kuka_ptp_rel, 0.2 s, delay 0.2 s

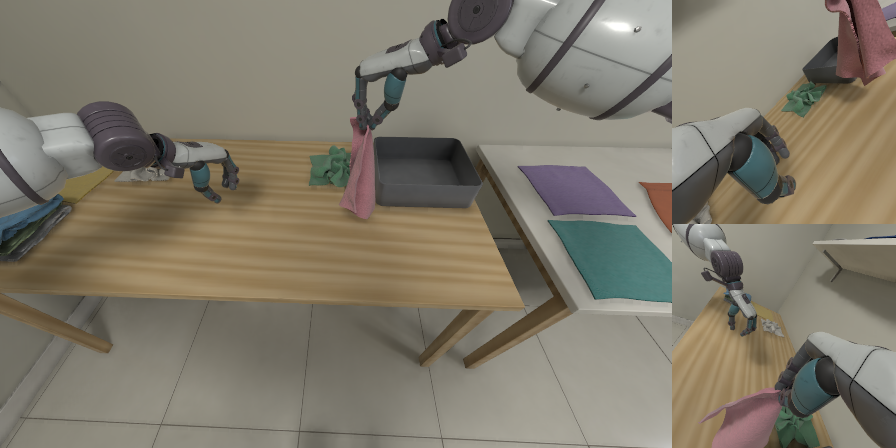R joints 116 49 -79 104 98 -53 -8, 747 -72 1129, 9 15 -98, 47 86 18, 0, tips 18 50 151, 30 64 155, 6 59 152. L joints 120 70 -102 117 64 -45 32, 706 291 966, 9 1 -100, -90 42 -8, 31, tips 22 -33 153, 30 -84 154, 6 -84 154. Torso joints 444. Base. Head 0 49. Camera 212 0 1397, 66 0 -75, 0 -100 0

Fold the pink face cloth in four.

R: PTP_REL {A1 0.03, A2 -0.06, A3 0.03, A4 0.00, A5 -0.04, A6 -0.04, A7 0.09}
L: GRIP(31.0)
